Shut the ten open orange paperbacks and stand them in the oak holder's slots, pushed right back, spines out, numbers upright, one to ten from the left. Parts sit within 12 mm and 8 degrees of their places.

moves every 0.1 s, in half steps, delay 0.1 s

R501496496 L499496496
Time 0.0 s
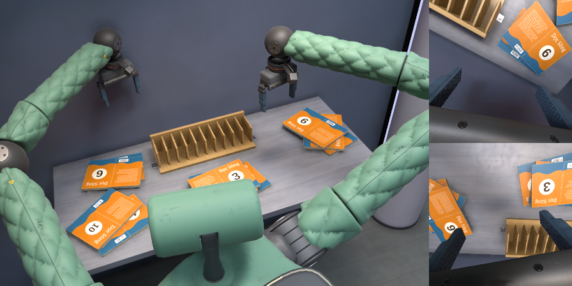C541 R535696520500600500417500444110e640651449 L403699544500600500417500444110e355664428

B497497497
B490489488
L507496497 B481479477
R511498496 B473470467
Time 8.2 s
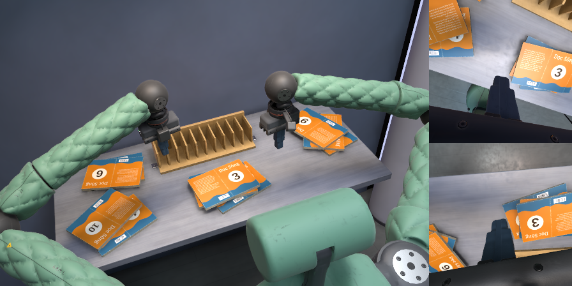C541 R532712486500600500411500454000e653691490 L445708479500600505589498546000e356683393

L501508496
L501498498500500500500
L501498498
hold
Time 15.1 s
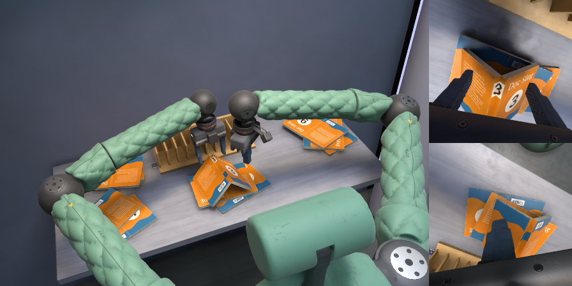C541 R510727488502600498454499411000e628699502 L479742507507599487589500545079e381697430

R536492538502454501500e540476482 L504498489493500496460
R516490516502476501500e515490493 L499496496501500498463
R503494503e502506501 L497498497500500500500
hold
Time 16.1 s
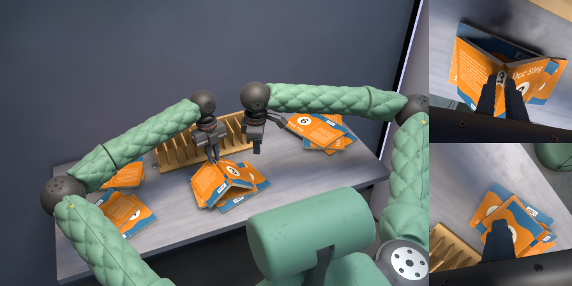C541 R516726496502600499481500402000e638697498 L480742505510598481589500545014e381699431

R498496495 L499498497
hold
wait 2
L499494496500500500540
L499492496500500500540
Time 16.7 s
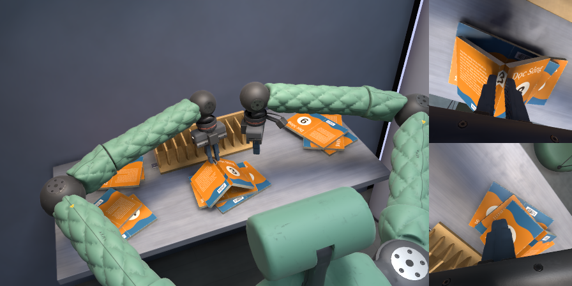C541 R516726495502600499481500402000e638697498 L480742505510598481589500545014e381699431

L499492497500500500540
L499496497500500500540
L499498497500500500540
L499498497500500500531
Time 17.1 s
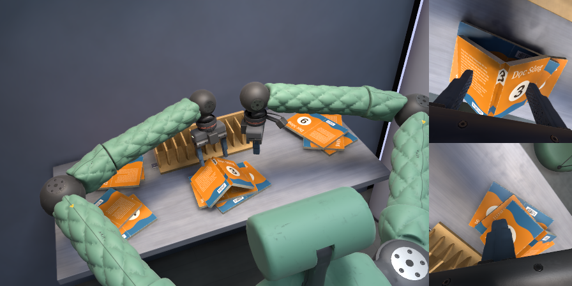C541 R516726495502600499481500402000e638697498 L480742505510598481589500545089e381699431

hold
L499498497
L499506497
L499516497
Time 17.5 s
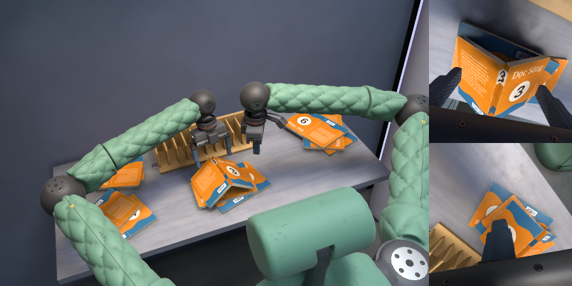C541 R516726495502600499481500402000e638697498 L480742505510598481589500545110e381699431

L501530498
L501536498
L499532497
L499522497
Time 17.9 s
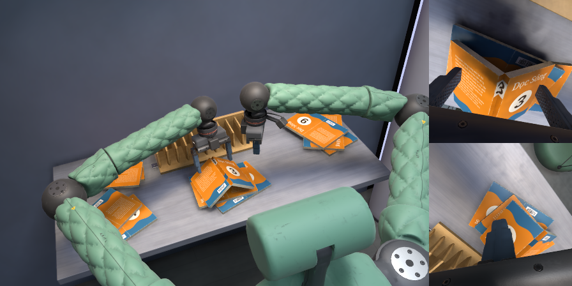C541 R516726495502600499481500402000e638697498 L480749505510598481589500545110e381702431

L499510497
hold
hold
L501496498501500498488
hold
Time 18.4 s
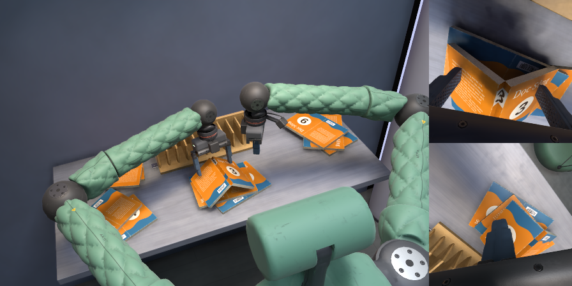C541 R516726495502600499481500402000e638697498 L480751505510598481589500545110e381704431

hold
hold
L499500497500500500490
L499496497500500500490
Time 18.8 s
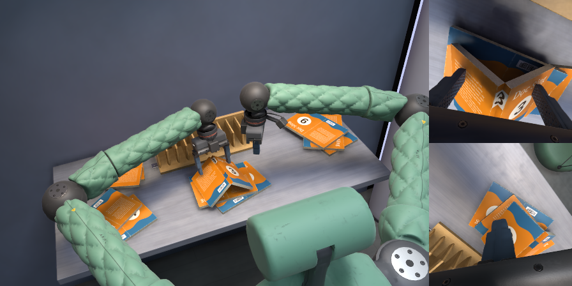C541 R516726495502600499481500402000e638697498 L480751505510598481589500545099e381704431

L499500497500500500490
L499496497500500500490e503502503
L501502498500500500490e503502503
L501500498500500500490
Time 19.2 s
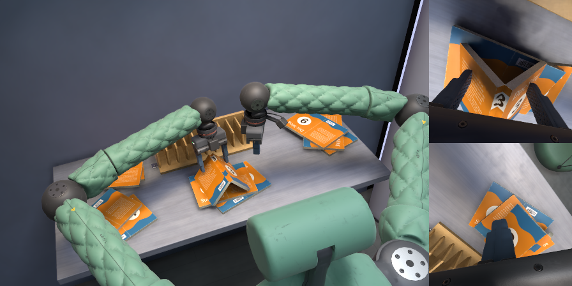C541 R516726495502600499481500402000e638697498 L480749505510598481589500545081e381703431

L499502496500500500490
L499500496500500500490
L499502496500500500490
L499502496498500499490
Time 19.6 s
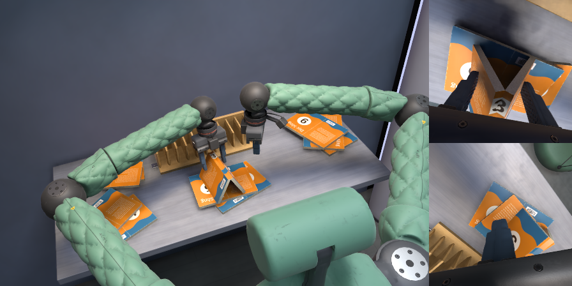C541 R516726495502600499481500402000e638697498 L480748505510598482589499545063e381702431

L499502496498498499490
L499496496500498500490
L499488496500500500490
L499478497
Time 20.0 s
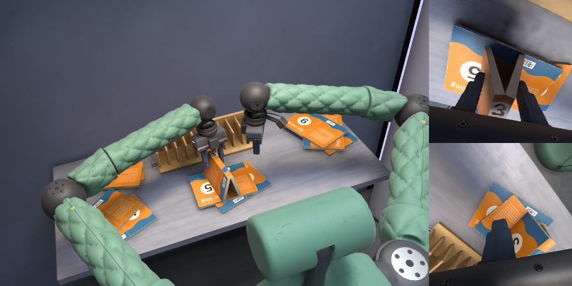C541 R516726495502600499481500402000e638697498 L480747505510598482589499545044e381702431

L499476497
hold
hold
hold
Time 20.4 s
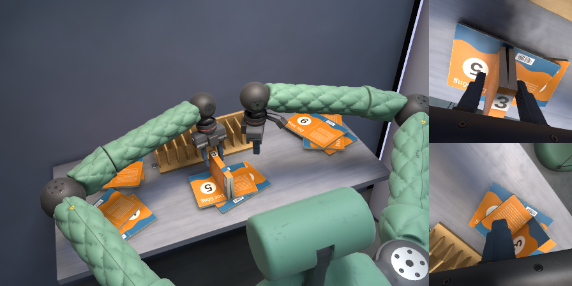C541 R516726495502600499481500402000e638697498 L480744505510598481589499545044e381701431

L503486499
L505476498499500502470
L505480498
hold
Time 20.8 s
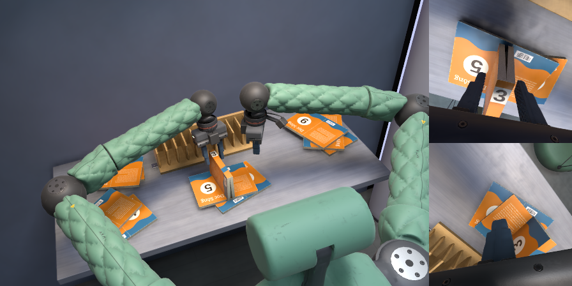C541 R516726495502600499481500402000e638697498 L481741505509598481589500545034e382699432

hold
hold
hold
R498496506500486500500 L499488497502500501494
R499494516500472500500 L496478499504500501500
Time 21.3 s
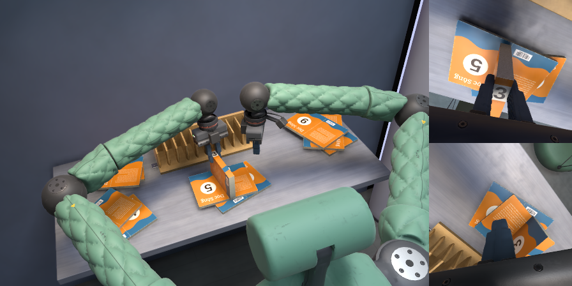C541 R516726496502600499483500402000e638697498 L481741505509598481589500545020e382699432

R497490527501452503500 L491460497513500506500
R497488535501438503500e494514504 L482448496525502513500
R498488531501444503500e496494501 L470438494547506522500e478446465
R498490518500462500500e499478497 L460440493566508531500e465440448
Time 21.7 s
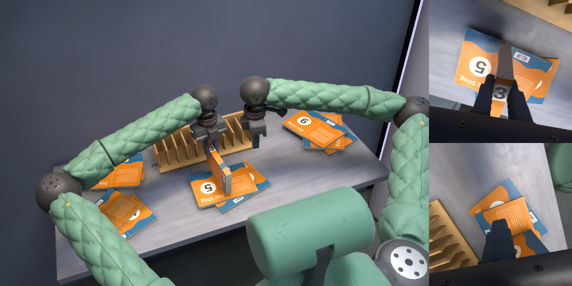C541 R516725502500600500520500402000e637698498 L478733505502600496590500544020e380694429

R497492508500480500500e498484499 L453444490579508535500e458448437
R497496501 L452454492583508537500
L454470493579508533500e461482442
L458484492576508530500e464488445
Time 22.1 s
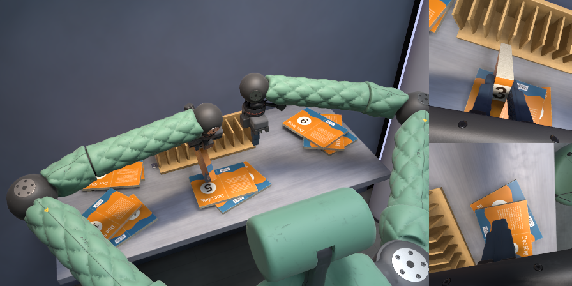C541 R515724504500600500532500405000e638694497 L469723504479583551592500539020e372682416

L463492490573508529500
L468496487568506525500
L471498486558506522500
L479500487545506515500
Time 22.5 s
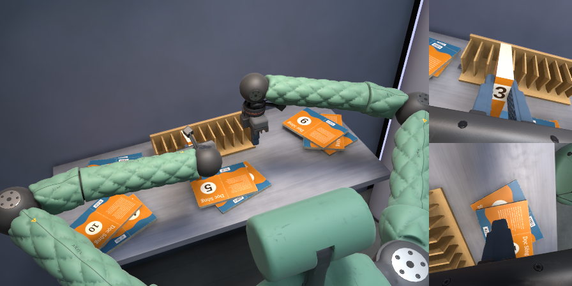C541 R515724504500600500532500405000e638695497 L461722502470541586594500534020e364682406

L489498490532504511500
L496496494
L499498497
hold
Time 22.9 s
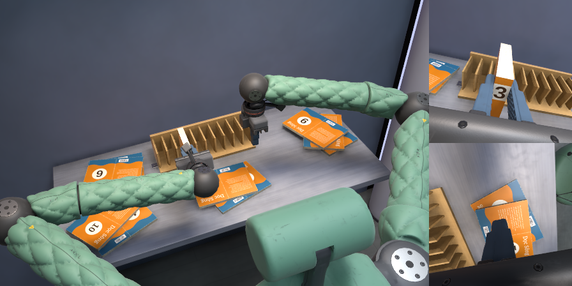C541 R515724504500600500532500405000e638695497 L459722501470522593595500531020e361688403

L500496500502500501500
hold
hold
L497498508502498501500
L494502523
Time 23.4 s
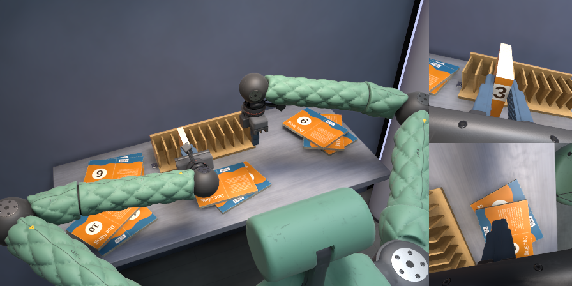C541 R515724504500600500532500405000e638695497 L458722501470522593595500531020e361688403

L486508548e507514515
L479512567502500501500e506512515
L473516580e510518520
L473518580e511522523
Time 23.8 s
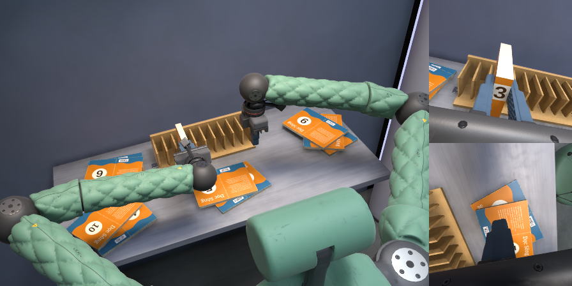C541 R515724504500600500532500405000e638695497 L455724511468521593595500532020e362689405

L476520570e511522523
L481522557e508524520
L487516538e509520518
L493512521e504516512
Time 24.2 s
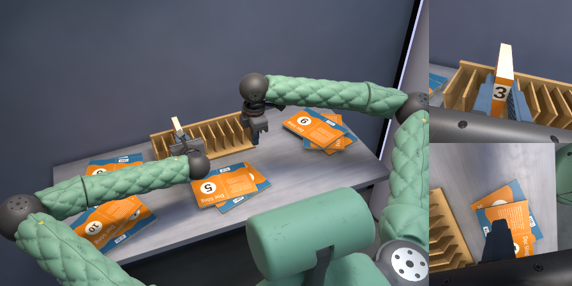C541 R515724504500600500532500405000e638694497 L450729527468521593595500532020e364692409

L497506508e505512510
L498504506
L499500504
L500500500502500501510
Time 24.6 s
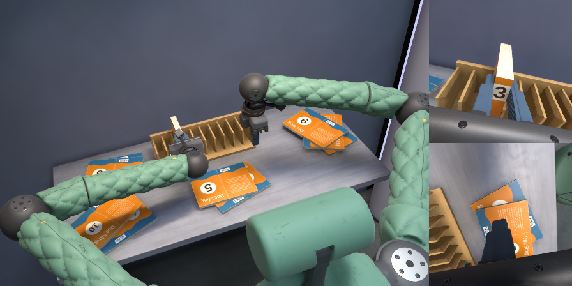C541 R515724504500600500532500405000e638694497 L449732530469521593595500532020e364694410

L501498498502500501504
hold
hold
hold
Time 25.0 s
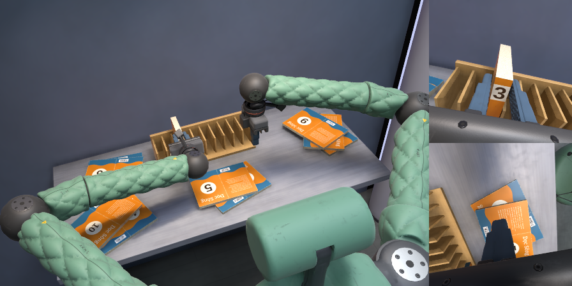C541 R515724504500600500532500405000e638694497 L449732531468520593595500532024e364694410

hold
L506494483
L512488466
L517482444
L524484434494500498500
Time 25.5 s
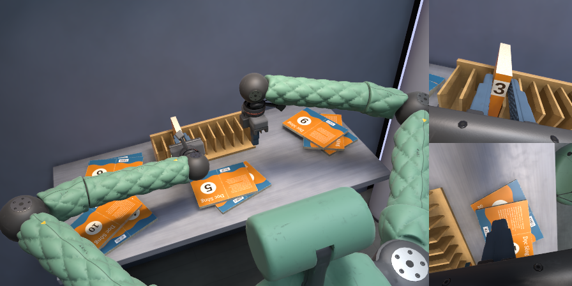C541 R515724504500600500532500405000e638694497 L450732528468520593595500532024e364694410

L536500449473500491500e507478504
R499498497502502501500 L548518476449500483500e521474524
R497504490500514500500 L558530498432500477500e530522548
R490512480500530500500 L563538509420502473476e537562565
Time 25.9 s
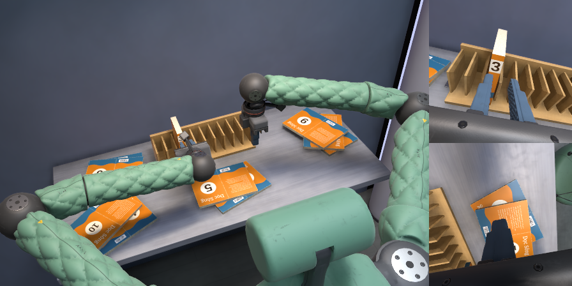C541 R515724504500600500531500405000e638695497 L457732518471539587595500532024e365690410

R475524462501552498500 L558542509419502472500e546544569
R466534446501574496500 L559536505419502472500
R462538436501588498500e459496514 L561530502420502473500
R461540434499592497500e455496514 L559526501424502474500
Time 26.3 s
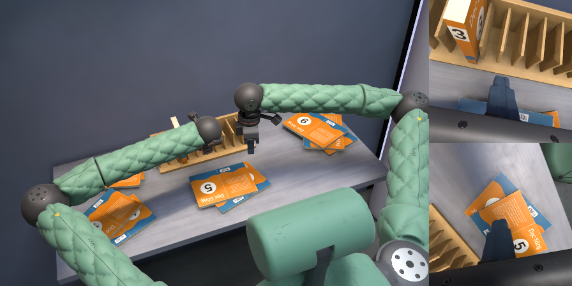C541 R511729497502600500494500400000e634694499 L470741520484586549595500531000e374697423

R458542431499596497500e452498515 L549518500439502479500
R459542433499594497500e451502515 L530512500462500487500
R459538433498592499500e451502513 L511502498481500494500
R462534438498586499500e456504512
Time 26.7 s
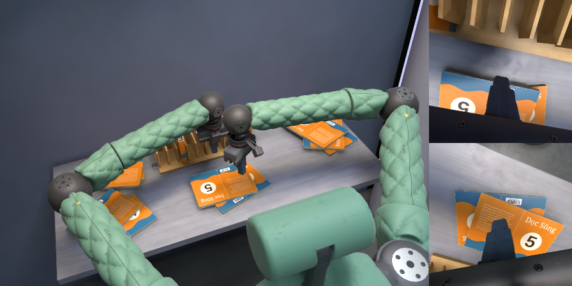C541 R503738485503600498439501421000e624692501 L480745521497599510595500530000e385700435

R471526454498564499500e465506509 L499496496
R481516468498542499500
R493506485498522499500
hold
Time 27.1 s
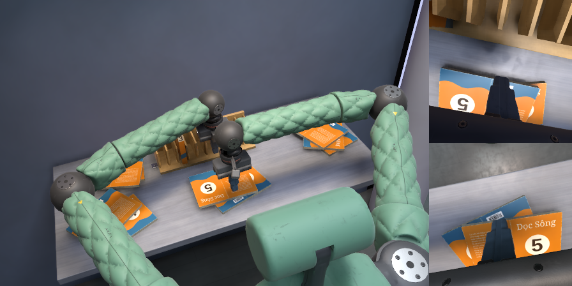C541 R496745474502600496405501467000e617691503 L481746521499600505595500530000e386700436

hold
hold
R497516501 L501514492
R496534505499500502500 L502534488
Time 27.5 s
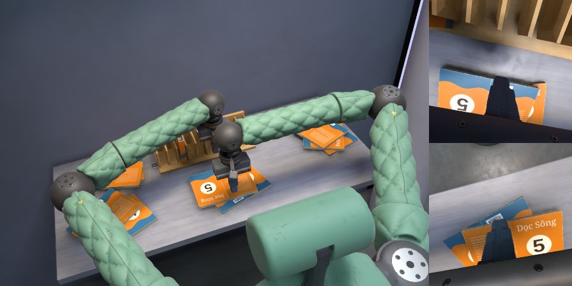C541 R496746473502600495404501470000e617691503 L481746521499600505595500530000e386700436

R497548508 L504552489
R498552506 L503554491501500503500
R499552502502498501500 L503552492
R499544497 L499542496
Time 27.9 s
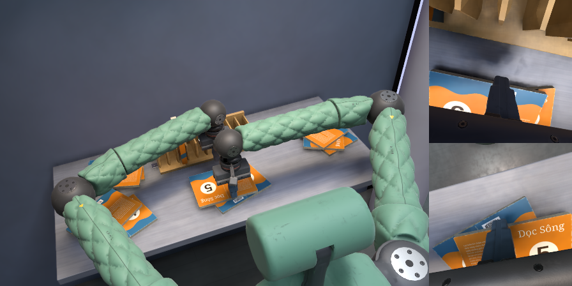C541 R495755475502600495404500470000e617697504 L481756519498600505595500530000e385706436

R501530498 L499530496
R500516500 L499516496
R498506506e497506501 L503506491
R495500509 L505500487
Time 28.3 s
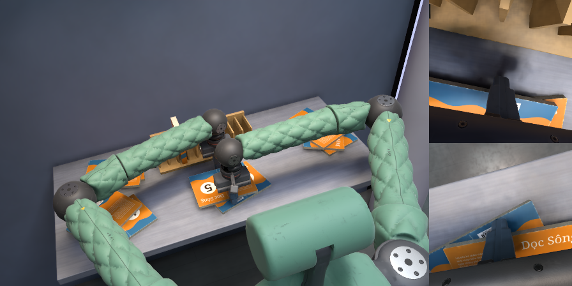C541 R495763475501600495405500470000e617701505 L481763519498600505595501530000e385710436

R496498507 L502498488
R496496505 L501496492
R499490504 L503488492e505496504
R499478504 L503478492
